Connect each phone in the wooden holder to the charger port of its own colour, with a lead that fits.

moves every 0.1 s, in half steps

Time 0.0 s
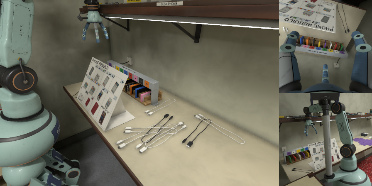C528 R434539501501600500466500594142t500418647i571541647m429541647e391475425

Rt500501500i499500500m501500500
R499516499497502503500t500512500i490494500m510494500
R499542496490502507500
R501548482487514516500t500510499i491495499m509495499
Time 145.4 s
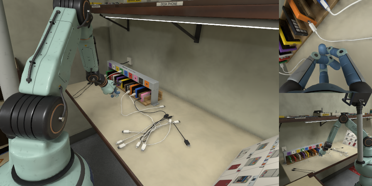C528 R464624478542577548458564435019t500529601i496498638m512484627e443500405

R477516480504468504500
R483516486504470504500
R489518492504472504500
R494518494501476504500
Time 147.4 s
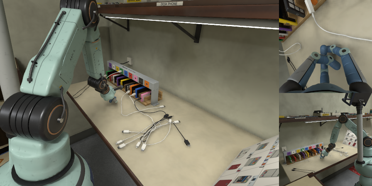C528 R457630475519576562478565427015t500529602i508506644m505494637e448501404

Rm483513509
Rm485509506
Ri502501501
Ri503501501
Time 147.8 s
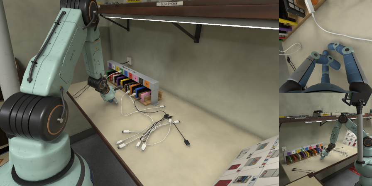C528 R457630475519576562478565427023t500529602i514508646m487507646e448501404

Ri504501501
Ri505502500
hold
Ri503503500
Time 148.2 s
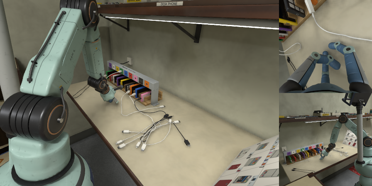C528 R457630475519576562478565427027t500529602i517509646m485508646e448501404

Ri500503501
Ri497502502
R500500500i495502502
R503492494i493501501
R507480484i493501500
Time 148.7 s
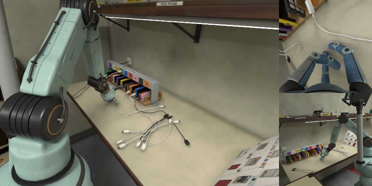C528 R458629474519576562478565427025t500529602i513510648m485508646e448500404

R510470479i498499499
R510466476i502499499
R507474482i504499499
R504486490
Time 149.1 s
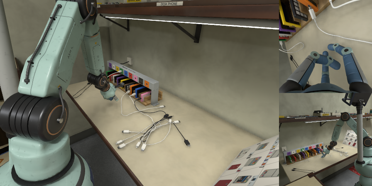C528 R459623470519576562478565427024t500529602i512509647m485508646e449495398

Ri503500500
hold
Ri501500500
hold
hold
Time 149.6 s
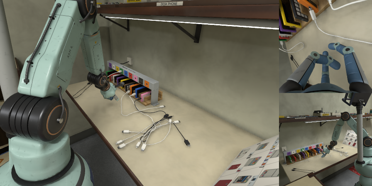C528 R460622469519576562478565427026t500529602i515509646m485508646e449494397

R503482506507512499500
R507466515516524496500
R512470528517536491500
R519486538517544488500
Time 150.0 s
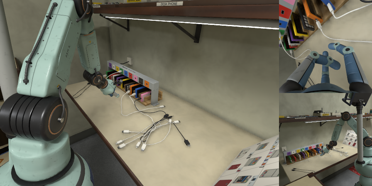C528 R462617473532570565469572437026t500529602i515509646m485508646e446494397

R525498546515548487500
R529506551513550487500
R530510549511554489500
R529512545510554490500
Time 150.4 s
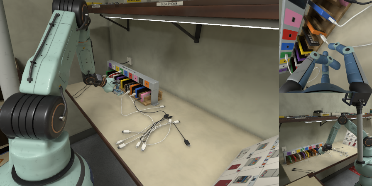C528 R470618483563559551455581462026t500529602i515509646m485508646e439503408

R523512534507546493500
R517510522504534496500
R514508514504524499500
R510508510504516499500
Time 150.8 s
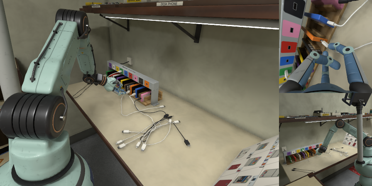C528 R474620487575556536450583476026t500529602i515509646m485508646e436513415

R506504506501508499500
R503502503
hold
hold
hold
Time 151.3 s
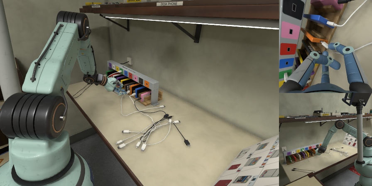C528 R475620488576555535450583477026t500529602i515509646m485508646e436515416

R506504503
R510510504501500499500
R513514507
R511512508501502496500
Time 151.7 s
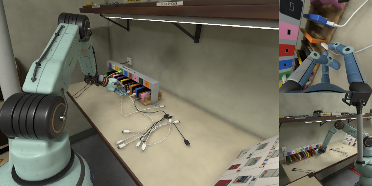C528 R476622489576554535450584478026t500529602i515509646m485508646e437516417

R511512506
R511512506
hold
hold
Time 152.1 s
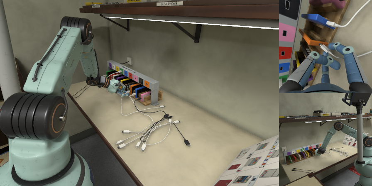C528 R479624490577553535451585478026t500529602i515509646m485508646e437519419

R500500500
hold
hold
Ri490494499m509495499
Ri487493496m513493496
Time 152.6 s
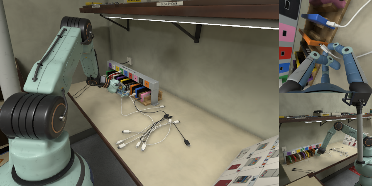C528 R479624490577553535451585478023t500529602i513508647m487507646e437519419

Rm511494496
Ri486493493m513494494
R500500500501500499500i484493492m515494493
Ri485494492
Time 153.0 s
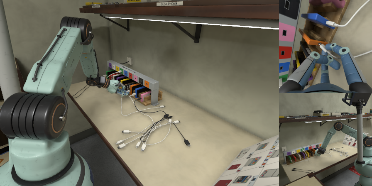C528 R478624490577553535452585479016t500529602i509502646m491502646e437519419

Rm514497493
hold
Ri485496492
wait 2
R504496499494494509500
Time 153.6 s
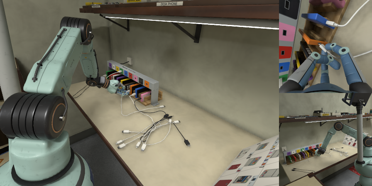C528 R478624490578553535452585479016t500529602i509502646m491502646e437520419

R506492497492488517500
R506490497492484523500
R507490499489482526500
R507490499488482527500
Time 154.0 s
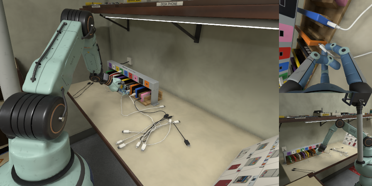C528 R478623489567564538444577469016t500529602i510502646m491502646e442512414

R508490497488482527500
R507490499489484526500
R508488500492484523500
R509492503495488517500
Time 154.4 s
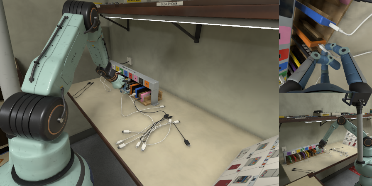C528 R479622489547579539435561454016t500529602i510502646m491502646e448505408

R507494504496492513500
R509496506
R510498507
hold
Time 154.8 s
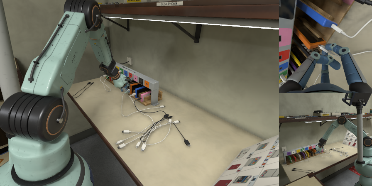C528 R480621489541583539433556451016t500529602i509503646m491503646e450505407

hold
R503498503
R503498503
hold
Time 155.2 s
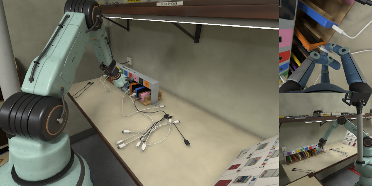C528 R480621489541583539433556451016t500529602i509502646m491503646e450505407

hold
hold
R501500501
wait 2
R500500500
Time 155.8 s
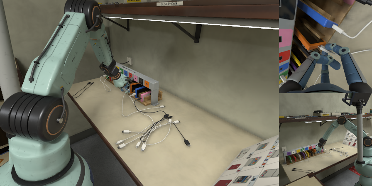C528 R480621489541583539433556451016t500529602i509502646m491503646e450505407

hold
hold
hold
hold
R500500500
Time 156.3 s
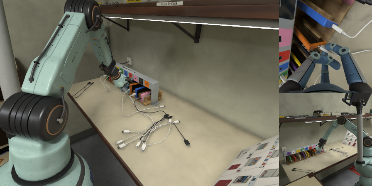C528 R480621489541583539433556451016t500529602i509502646m491503646e450505407

hold
R500502500
hold
R499502499
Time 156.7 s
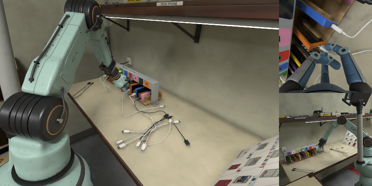C528 R480621489541583539433556451016t500529602i509502646m491502646e450505407

hold
hold
R500500500
hold
hold
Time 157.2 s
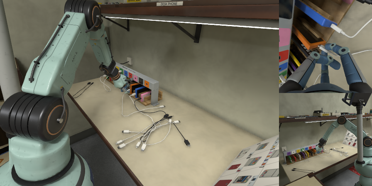C528 R480622489541583539433556451016t500529602i509502646m490502646e450505407

hold
R499500499
hold
R500500500
hold
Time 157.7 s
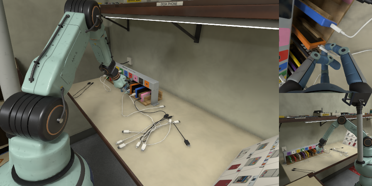C528 R480622489541583539433556451016t500529602i509502646m490502646e450505407

R503500500496500504500
R501498501492500511500
R503498503490500516500
R503498503489500517500
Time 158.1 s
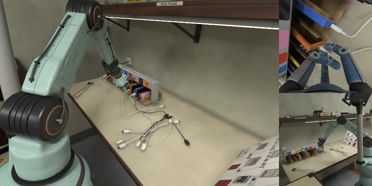C528 R480622489533588534429547448016t500529602i509502646m490502646e452505407

R503498503487500516500
R503498503487500516500
R506498503489500514500
R504500501490500513500
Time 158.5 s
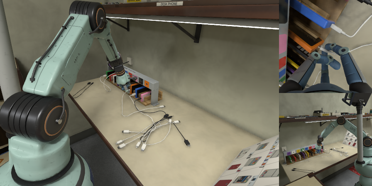C528 R480622489523594526424534444016t500529602i509502646m490502646e454506407

R503500503492500511500
R503500503493500507500
hold
R503500500499500501500
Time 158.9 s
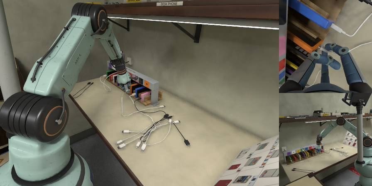C528 R480622489519596522423528443016t500529602i509502646m491502646e455508408

R503500500
hold
hold
R501502501
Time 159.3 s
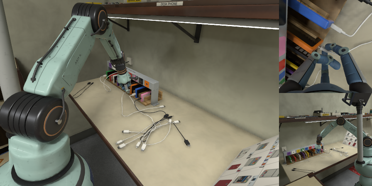C528 R480622489518596522423528443016t500529602i509502646m491502646e456508408

R500504500
R501506499
R501506499
R500506500
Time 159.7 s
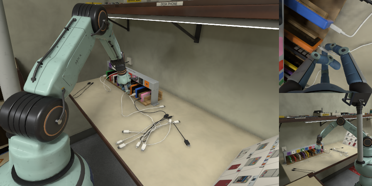C528 R479623489518596522423528443016t500529602i509502646m491502646e456508408

R500504500
R500504500
hold
hold
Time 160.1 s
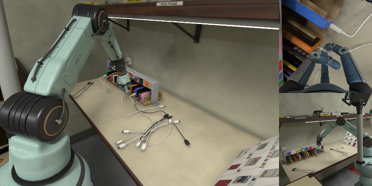C528 R479623489518596522423528443016t500529602i509501646m490502646e456508408

hold
R501502499
hold
hold
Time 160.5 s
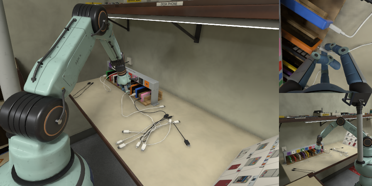C528 R479623488518596522423528443016t500529602i509501646m490502646e456508408

R500500500
hold
hold
R501500501
R503500503
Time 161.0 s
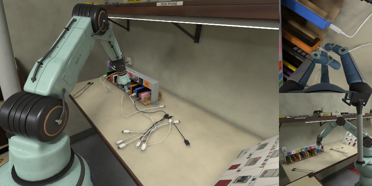C528 R480623488518596522423528443016t500529602i509501646m490502646e456508408

R503500503
R503500503
R503500503
hold
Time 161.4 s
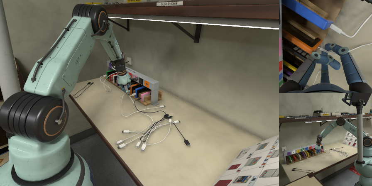C528 R480623489518596521423528443016t500529602i509501646m490502646e456509409

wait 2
R501500501
R500500500
hold
R500500500500498500500
